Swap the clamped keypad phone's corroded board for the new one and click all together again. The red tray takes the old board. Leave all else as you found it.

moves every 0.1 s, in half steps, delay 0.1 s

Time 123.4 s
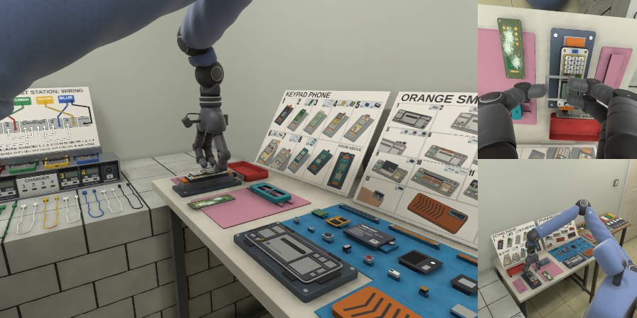C515 R480561464499600501450499586034t500471659i515527660m485527660e514444365

R497504519
R497506507
hold
R498502500
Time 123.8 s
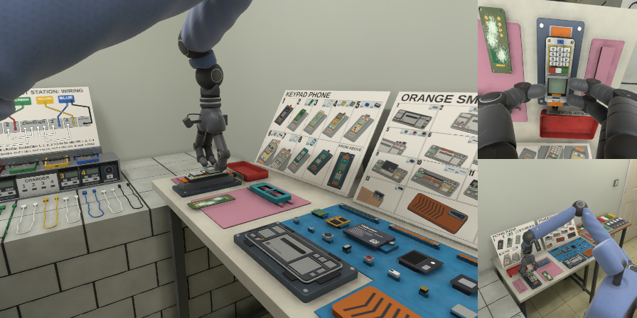C515 R480562468499600501450498586034t500471659i515527660m485527660e513445367

hold
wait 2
R498500500
R498504500500502500500
R498504500
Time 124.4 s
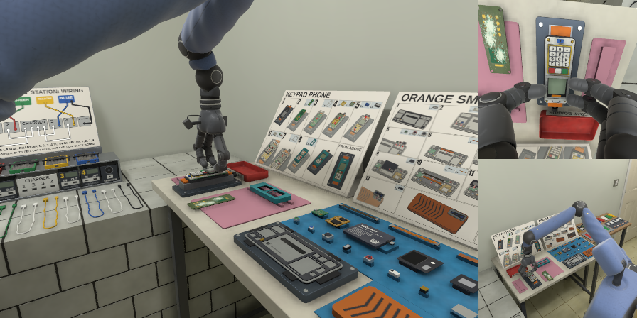C515 R480563468499600502450498586034t500471659i515527660m485527660e514446367

R496504501
hold
hold
R498498500
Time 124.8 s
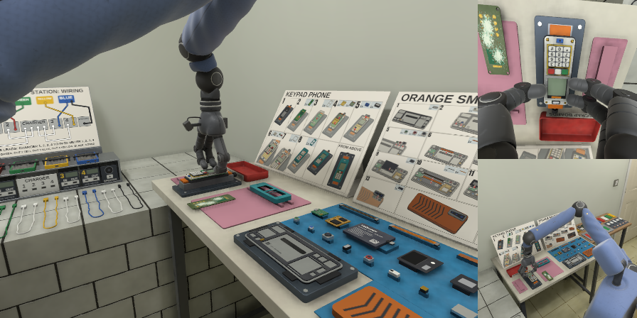C515 R480564468499600502450498587034t500471659i515527660m485527660e514446367

hold
hold
R498502498
R498506498
R498508500
R498510500
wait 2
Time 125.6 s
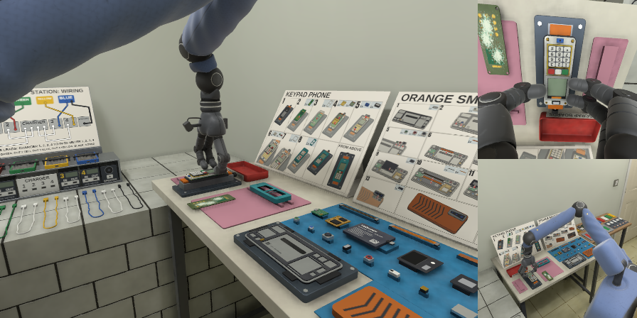C515 R480564468499600502450498587034t500470658i515527660m485527660e514447367

R496504501
R496502501
R496500501
hold
hold
R498498500
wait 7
Rt500506498i500495498m500496499
Rt500502500i500499500m500499500
Rt500499500i500501500m500501500
Rt500497500i500503500m500503500
Rt500496500i500504500m500504500
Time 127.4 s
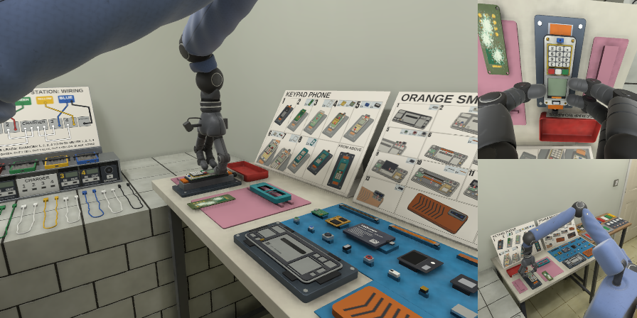C515 R481564468499600502450498587036t500469659i515528660m485528660e514447367

Rt500496500i500505500m500505500
hold
hold
hold
R498494498
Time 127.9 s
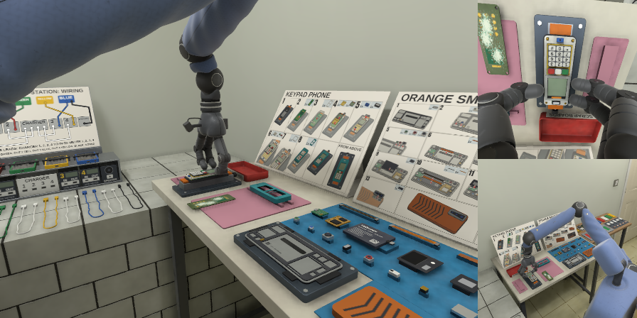C515 R481564468499600502450498587043t500466659i515532660m485532660e514447367

R496490499
R496486501
R498484500
R498482500
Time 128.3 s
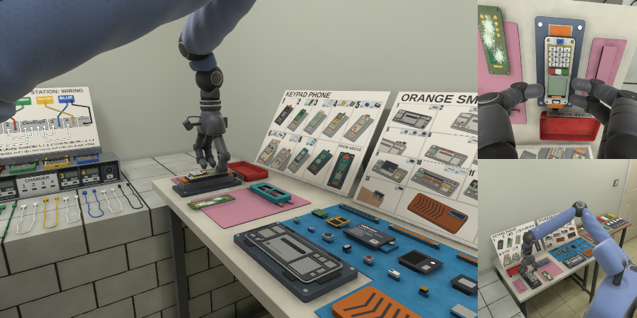C515 R480563468499600502450498587044t500466659i515532660m485532660e514446367

R498484500
hold
R496494501
hold
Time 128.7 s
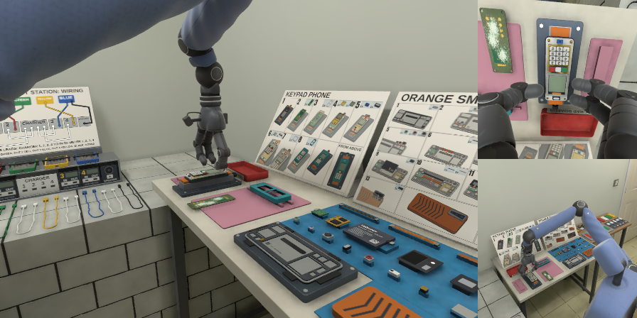C515 R480560468499600502450498587044t500466659i515532660m485532660e514445366

hold
R498498500i500501500
Rt500492508i500508508m500508508
Rt500474518i500527517m500527517
Rt500455518i500540518m500541518
Rt500457511i500544511m500544511
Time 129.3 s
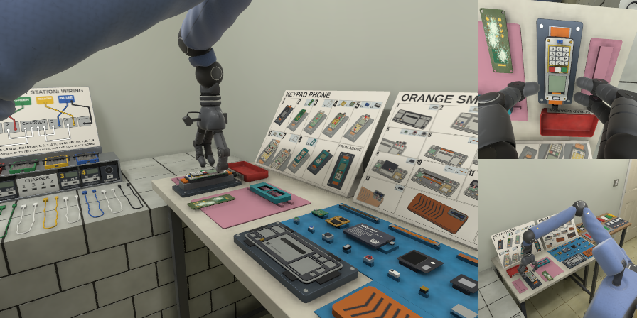C515 R480560468499600502450498587108t500433678i515564678m485564678e513445366

Rt500468502i500529503
Rt500483498i500515500m500514500
Rt500492498i500509498m500509498
hold
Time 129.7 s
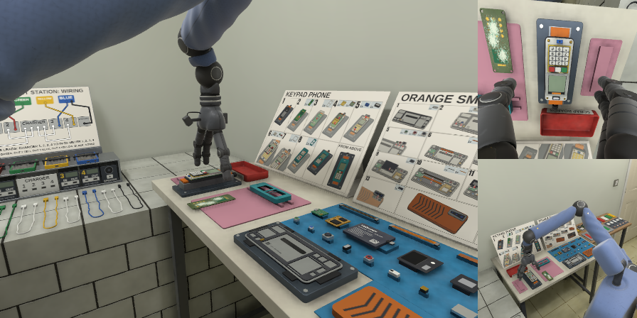C515 R480560468499600502450498587152t500410677i515587679m485586679e513445366

R498494500t500504500i500497499m500497499
R498486500t500512500i500489500m500488500
R497474494t500512500i500488500
R496468476t500510499i500489499m500489499
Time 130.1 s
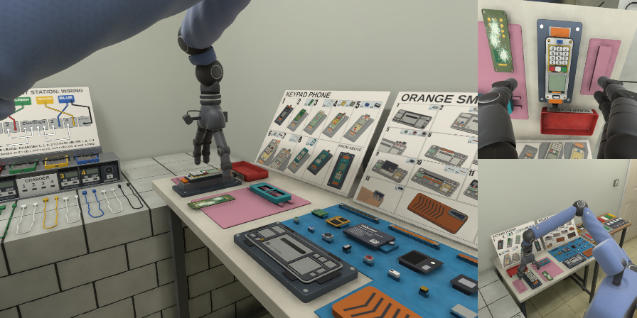C515 R480558468499600502450498587137t500419677i515579679m485579679e513444365

R499468454t500507499i500490499m500489499
R501480427498500498500t500506500i500489500m500489500e515484439
R503492409t500506500i500488500m500488500e519488426
R499496399t500507500i500487500m500487500e510472418
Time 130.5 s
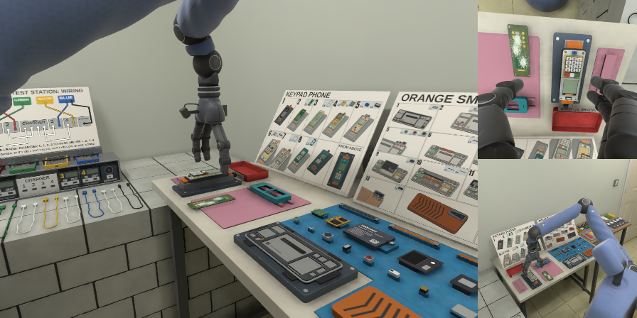C515 R481554454500600502450499587117t500427677i515567678m485566678e516440353

R501498399496498501500t500508500i500488500m500488500e502464419
R499498411t500508500i500488500m500488500e506478428
R500506429t500508500i500488500m500487500e512500444
R500518458t500509500i500488500m500488500
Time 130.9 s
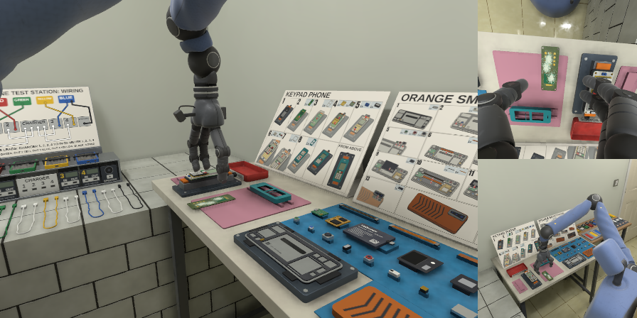C515 R481555435500600501449499586093t500436677i515552678m485551678e517435337

R500524484t500509500i500488500m500488500
R497522496t500510500i500488500m500488500
R496516501t500510500i500488500m500488500
R496514501t500511500i500488500m500488500
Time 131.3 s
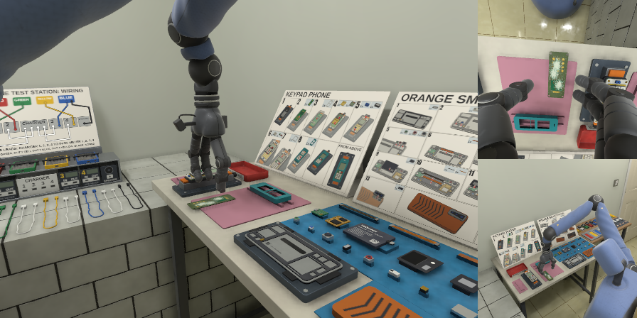C515 R481559433500600500449500586068t500448677i515538678m485537678e519438336

R498514500500500498500t500512500i500488500m500489500
R498514500t500512500i500495500m500495500
R498514500t500512500i500495500m500496500
R498514500t500512500
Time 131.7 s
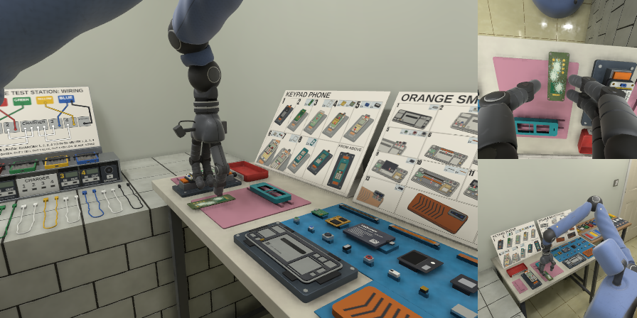C515 R482563433500600500449500586042t500463677i515528678m485528678e520440338

R498514498t500501500i500499500
R496512499t500503499i500495499m500496499
R498506500t500505500i500499500m500499500
R498502500t500505499i500498500m500498500
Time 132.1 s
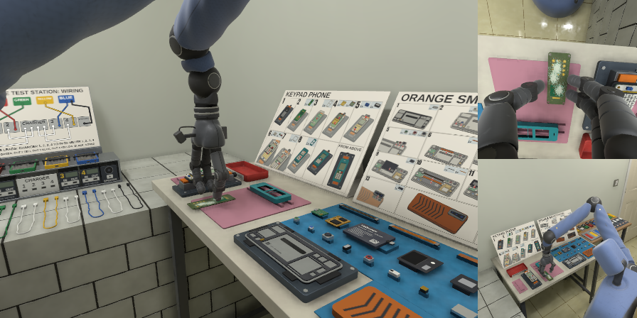C515 R481566432500600500449500586035t500467676i515525678m485525677e521441339

Rt500508498i500496499m500496499
Rt500502500i500501500m500501500
hold
R496498501m500503501
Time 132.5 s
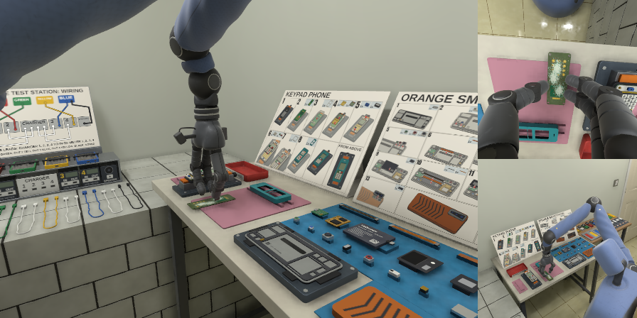C515 R481566432500600500449500586030t500473676i515525677m485525677e521442339

R496506503
R496512503500502500500
R498512502e503508504
R498510500
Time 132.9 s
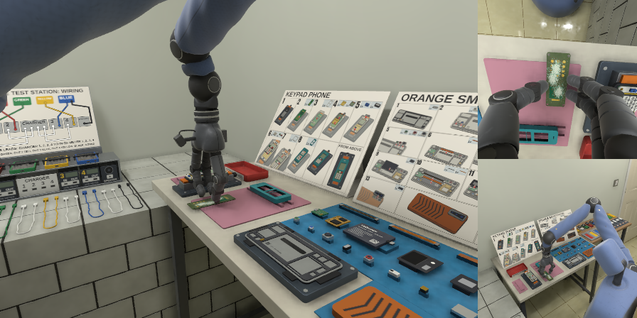C515 R481568433500600500450500587031t500472676i515526678m485526678e521443340

R496506501
R496504501
hold
hold
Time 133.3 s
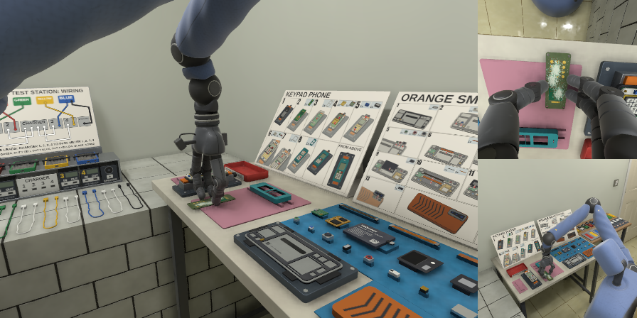C515 R481570433500600500450500587031t500472676i515526678m485526678e521443340

hold
Rt500505500i500496500m500495500
hold
Rm500495500
Rt500505500i500496500m500495500
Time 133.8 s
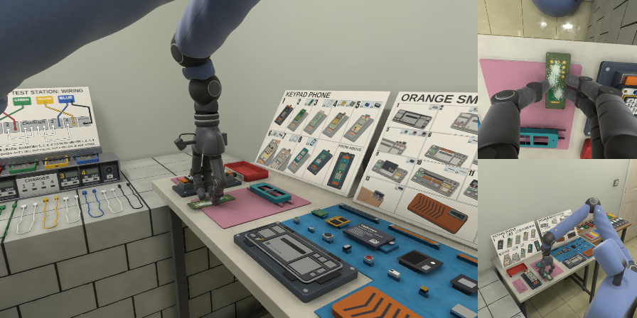C515 R481569433500600500450500587023t500477676i515522678m485523678e521443340

Rt500505500i500496500m500495500
Ri500496500m500494499
Rt500499500i500501500m500494500
Rt500502499i500499499m500498499
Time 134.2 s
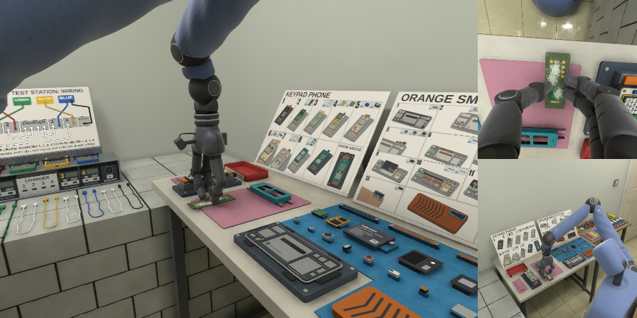C515 R481569433500600500450500587020t500479677i515521678m485521679e521443340

Rt500504499i500498499m500497499
hold
Rt500504499
R498498498
R498496498
R498492500
R498486500
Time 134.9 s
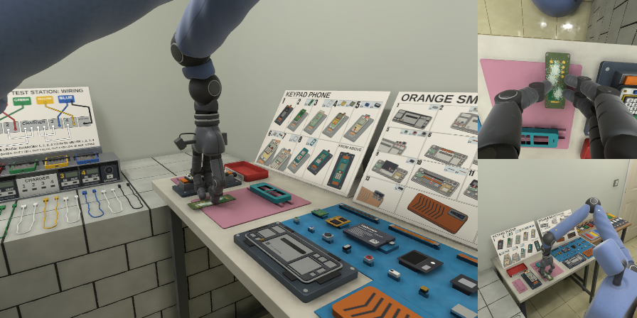C515 R481569433500600500450500587020t500479677i515522678m485521679e521443340

R498480500500498500500
R498472502500496500500
R501462510500488500500
R505454521500478500500e484472502
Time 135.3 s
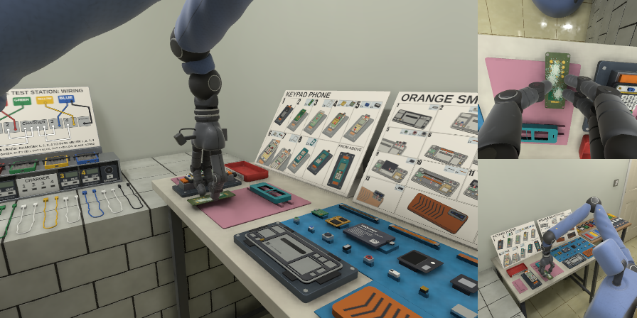C515 R481565433500600500448500586020t500479677i515522678m485521679e520440339

R512452543498464500500
R522458564498454498500
R528476581500444498500
R532490590500436500500e473490567
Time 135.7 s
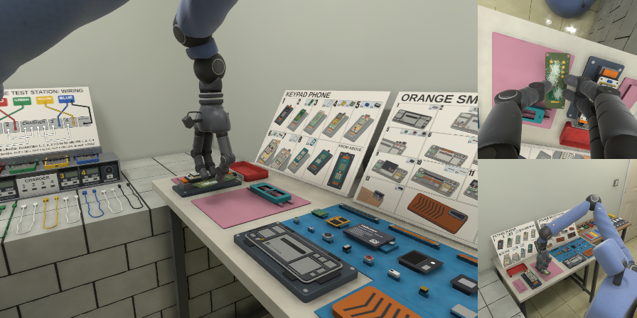C515 R486556446500600499422500563020t500479677i515522678m485521679e515435347

R532496590500432500500e470492571
R529496589502432500500e468492571
R529498587502432500500e468496569
R529500587502432498500e464498572
